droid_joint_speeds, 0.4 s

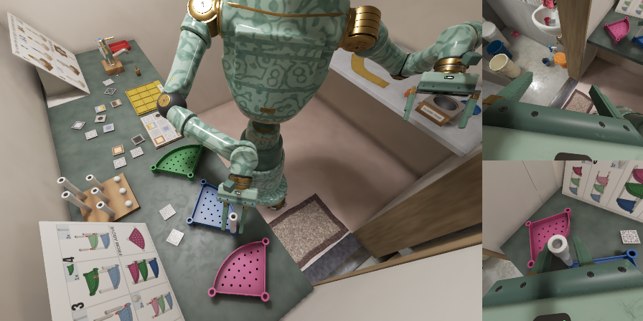R joints 62 17 -79 86 32 -84 -77, 613 -61 122, 79 -3 -61, -4 -100 -1, 40. L joints -31 49 74 143 -130 104 -47, 307 442 340, 74 -8 -67, -36 -89 -29, 110. Torso joints 404. Base. Camera 803 -25 754, -56 -6 -83, -15 99 3

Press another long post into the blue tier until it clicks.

[0.02, 0.04, 0.05, 0.13, 0.08, -0.13, 0.01, 0.63, 0.00, -0.01, 0.00, 0.00, 0.00, 0.00, 0.00, 0.00, 0.001, 0.000, 0.000, 0.000]
